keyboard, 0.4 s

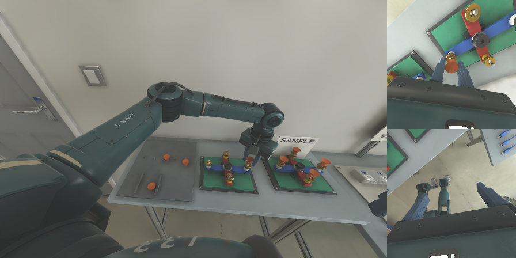R 380 247 70, 0 100 0, 91 0 -42, 110. L 224 408 331, 1 100 2, -66 -1 75, 28. Base. Camera 505, 0 61 80, 100 0 0

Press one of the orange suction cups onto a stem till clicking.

L> f2
